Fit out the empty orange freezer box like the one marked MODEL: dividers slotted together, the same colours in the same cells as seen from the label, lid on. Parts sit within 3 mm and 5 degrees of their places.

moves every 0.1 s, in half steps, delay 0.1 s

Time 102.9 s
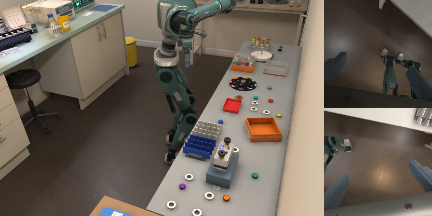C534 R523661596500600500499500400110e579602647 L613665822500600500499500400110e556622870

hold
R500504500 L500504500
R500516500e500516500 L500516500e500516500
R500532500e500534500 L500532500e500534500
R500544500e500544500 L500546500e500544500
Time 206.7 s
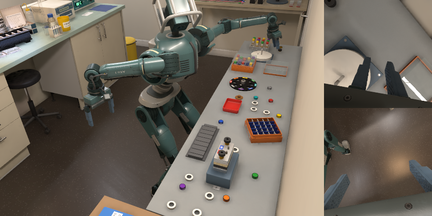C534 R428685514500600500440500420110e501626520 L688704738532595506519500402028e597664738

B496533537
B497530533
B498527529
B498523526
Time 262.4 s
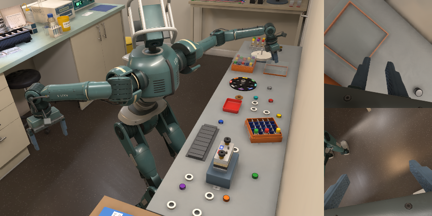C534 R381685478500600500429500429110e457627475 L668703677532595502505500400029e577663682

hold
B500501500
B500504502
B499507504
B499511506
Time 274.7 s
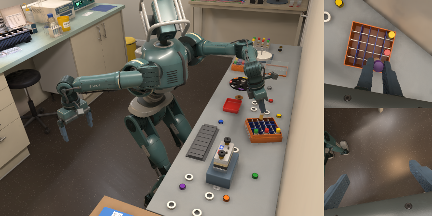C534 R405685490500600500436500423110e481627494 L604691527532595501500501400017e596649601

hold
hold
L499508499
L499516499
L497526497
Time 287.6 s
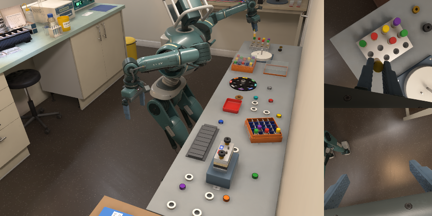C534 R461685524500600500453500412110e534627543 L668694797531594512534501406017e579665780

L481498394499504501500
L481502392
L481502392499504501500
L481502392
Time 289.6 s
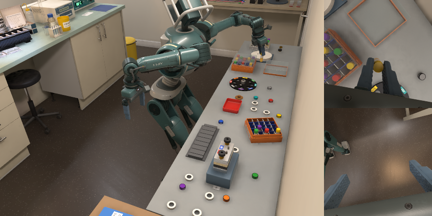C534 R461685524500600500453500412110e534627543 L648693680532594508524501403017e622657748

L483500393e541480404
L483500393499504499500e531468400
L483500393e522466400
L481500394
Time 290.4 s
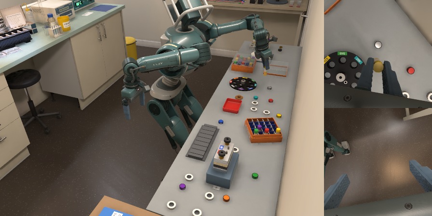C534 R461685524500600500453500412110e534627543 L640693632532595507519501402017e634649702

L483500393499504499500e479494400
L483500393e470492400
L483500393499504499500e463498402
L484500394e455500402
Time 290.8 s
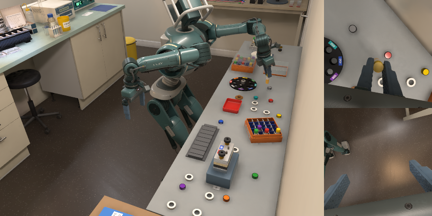C534 R461685524500600500453500412110e534627543 L636693609532595506517500402017e629648680

L486500404500504500500e449500411
L488498417e450504425
L491498442499502499500e462502447
L496500466
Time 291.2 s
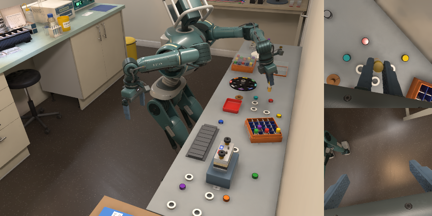C534 R461685524500600500453500412110e534627543 L632693587532595506515501401017e618648659

L501500484
hold
hold
hold
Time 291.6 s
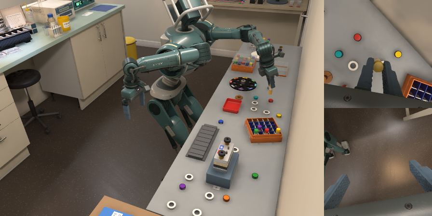C534 R461685524500600500453500412110e534627543 L632693583532594505515500401017e615648655

B500498499
B500494497
B500488494
B500482490
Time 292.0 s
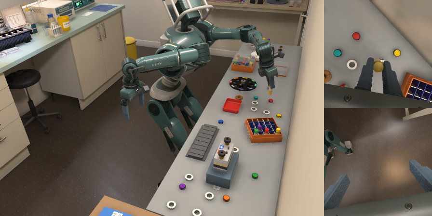C534 R459685523500600500453500412110e533627542 L631693581532595505514500401017e614648654

B501476487
B501471485
B500468484
B500467482
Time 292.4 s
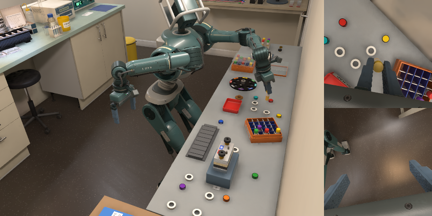C534 R449685515500600500449500414110e525627533 L622693566532595503510500401017e609648641

B500466482
B501466482
B501468483
B500471484
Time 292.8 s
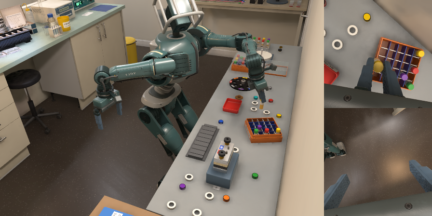C534 R433685506500600500444500417110e510627520 L610693548533594502505500400017e601648623

B500475487
B500480489
B500486492
B500492496
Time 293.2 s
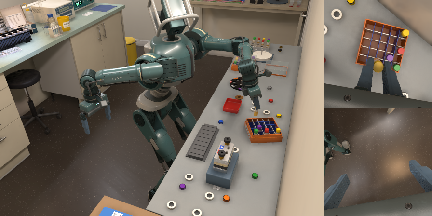C534 R423685501500600500441500419110e499627510 L600693535533594501501500400017e594648610

hold
hold
L500506500
L497512497
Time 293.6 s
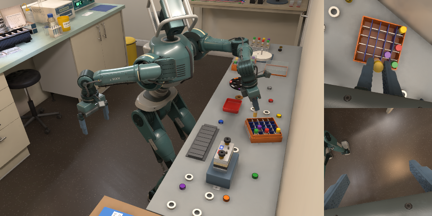C534 R422685500500600500441500419110e497627509 L599693534533595500500500400017e593648608

L496518496
L497522497500502500500
L499520499
L501516499
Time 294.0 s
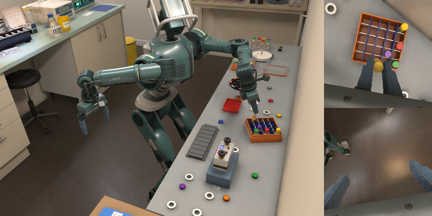C534 R421685500500600500441500419110e497627509 L599697533533595500499500400017e593650607

hold
L500502500
hold
hold
hold
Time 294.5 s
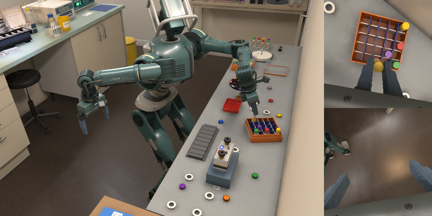C534 R421685500500600500441500419110e497627509 L599699533533595500499500400017e593652607

hold
hold
L499500499
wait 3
L500506500
L499512499
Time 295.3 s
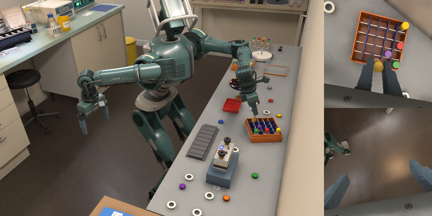C534 R421685500500600500441500419110e497627509 L598699533533595500499500400017e593652607

L499526499
L499538499
L499550499
L500554500
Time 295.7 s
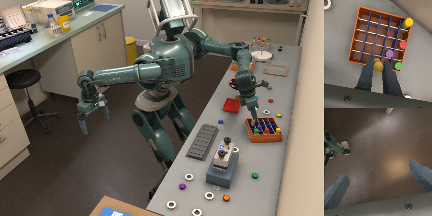C534 R421685500500600500441500419110e497627509 L598705533533595500499500400017e593655607

L499550501
L500540500
L499528499e499508499
L500516500
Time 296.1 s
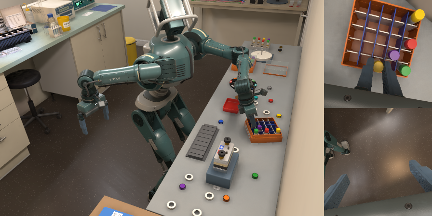C534 R421685500500600500441500419110e497627509 L598715533533595500499500400017e594660607

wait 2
L500500500
hold
L500500500500500500510
L500500500500500500509
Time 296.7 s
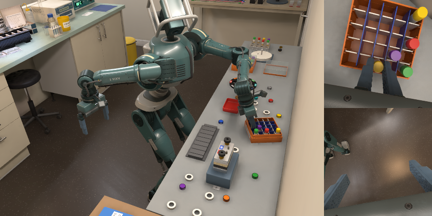C534 R421685500500600500441500419110e497627509 L598717533533595500499500400017e594661607

hold
hold
hold
L500490500
L499480501
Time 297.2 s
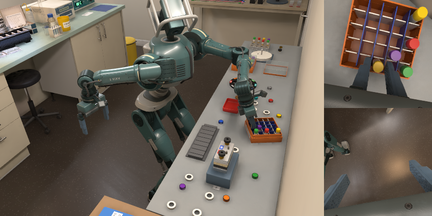C534 R421685500500600500441500419110e497627509 L598717533533595500499500400026e594661607

L502466507
L508456515
L517456535500498500500
L526466557500498500503
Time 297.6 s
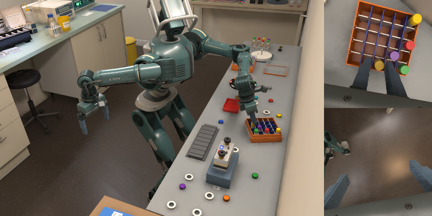C534 R421685500500600500441500419110e497627509 L599710534533594500499500400026e595657608

L534482578500498500500e560484570
L540496592e563488584
L541500599501496501500
L541500599501496501500
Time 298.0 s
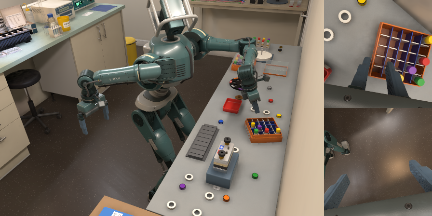C534 R421685500500600500441500419110e497627509 L606705550533594500501499400029e607654623

L541500599
L541502599501496501500
L543502598e529498601
L543502598e520496598
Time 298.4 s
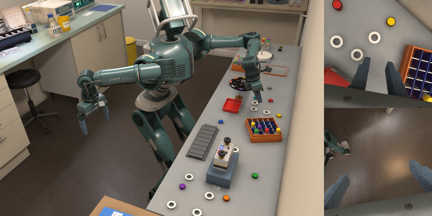C534 R421685500500600500441500419110e497627509 L615705572533595500503499400029e617655644

L541500599500496500500e513500603
L541500599e506504605
L543500598
L543500598503496500500
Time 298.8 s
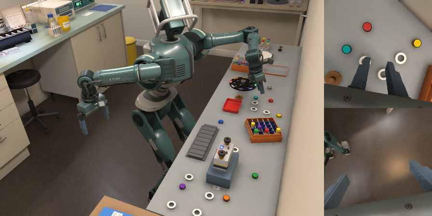C534 R421685500500600500441500419110e497627509 L624705594533595501505499400029e620655667

L541500596
L541500596
L541500599500498500500
L541500599500496500500
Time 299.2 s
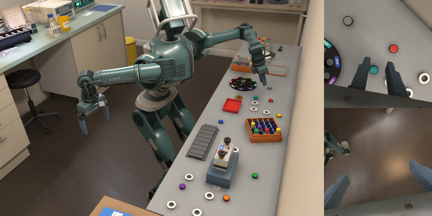C534 R421685500500600500441500419110e497627509 L633705615533594502507500400029e617657689

L541500596500496500500
L541500596
L541500596500496500500
L543500598
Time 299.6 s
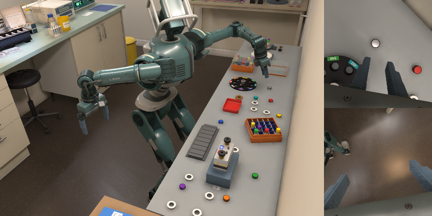C534 R421685500500600500441500419110e497627509 L642705637533595502509499400029e608660709

L543500598501496501500
L541500596
L541500596501498499500
L541500596501498499500
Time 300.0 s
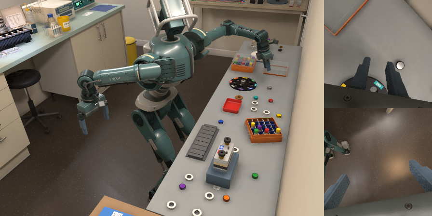C534 R421685500500600500441500419110e497627509 L651705658532595503512500401029e597662722

L543500598500496500500
L543500598e468508525
L541500596500496500500e472510521
Re501502499 L541500596e478510515
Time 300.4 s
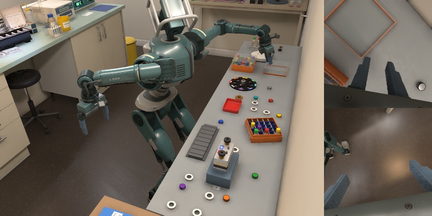C534 R421685500500600500441500419110e497627509 L661705680532595504514500401029e588663729

L543500598501498499500
L543500598501496499500
L541500596
L543500595
